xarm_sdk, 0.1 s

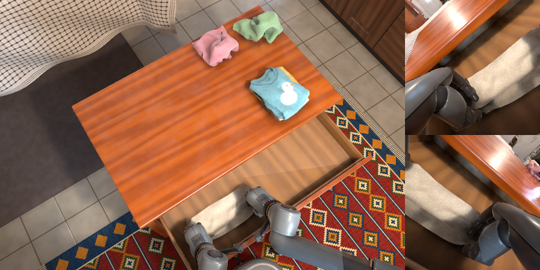R 397 -158 679, -10 -1 -100, 99 3 -10, 16, tips 17 31 124, 25 63 125, 6 63 125, -14 63 121. L 396 47 681, -9 -1 -100, -100 -4 9, 15, tips 17 -31 123, 25 -63 125, 6 -63 125, -14 -63 121. Base. Camera 324 74 1834, 32 -17 -93, -50 -87 -1
right.set_servo_cartesian([397.1, -158.2, 679.2, -174.4, 0.2, 91.6])
right.set_gripper_position(140)
right.move_thumb(17.2, 30.5, 123.7)
right.move_index(24.9, 62.9, 124.5)
right.move_middle(5.6, 62.7, 124.6)
right.move_ring(-14.0, 62.8, 120.9)
left.set_servo_cartesian([395.9, 47.4, 680.8, 175.1, -0.2, -87.8])
left.set_gripper_position(136)
left.move_thumb(16.7, -31.0, 123.5)
left.move_index(24.9, -62.6, 124.7)
left.move_middle(5.6, -63.0, 124.6)
left.move_ring(-14.0, -63.1, 120.8)
base.move(0.0, 0.0, 0.0)

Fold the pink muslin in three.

right.set_servo_cartesian([397.0, -158.2, 679.9, -173.7, 0.4, 91.6])
right.set_gripper_position(186)
right.move_thumb(17.2, 28.7, 123.6)
right.move_index(24.9, 65.2, 124.5)
right.move_middle(5.6, 64.5, 124.6)
right.move_ring(-14.0, 65.2, 120.9)
left.set_servo_cartesian([395.7, 47.4, 681.5, 174.7, 0.2, -87.8])
left.set_gripper_position(182)
left.move_thumb(16.7, -28.2, 123.5)
left.move_index(24.8, -64.6, 124.6)
left.move_middle(5.6, -65.3, 124.6)
left.move_ring(-13.9, -64.6, 120.8)
